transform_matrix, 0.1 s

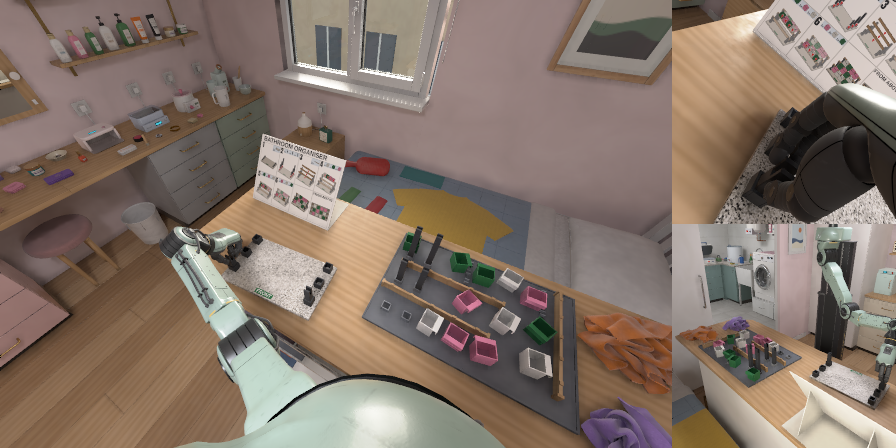R 493 576 85, 1 2 -100, 100 -4 1, 17, tips 20 38 148, 30 74 149, 8 74 149, -13 52 68. Base. Camera 104 28 843, 64 24 -73, 35 -94 0
matrix: 0.036 0.999 0.015 0.493 0.999 -0.036 0.023 0.576 0.023 0.014 -1.000 0.085; gripper: 0.017; thumb: 0.020 0.038 0.148; index: 0.030 0.074 0.149; middle: 0.008 0.074 0.149; ring: -0.013 0.052 0.068
base: 0.000 0.000 0.000

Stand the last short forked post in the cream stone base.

matrix: 0.037 0.999 0.013 0.493 0.999 -0.037 0.022 0.576 0.022 0.013 -1.000 0.083; gripper: 0.018; thumb: 0.020 0.037 0.148; index: 0.030 0.075 0.149; middle: 0.008 0.075 0.149; ring: -0.013 0.051 0.068
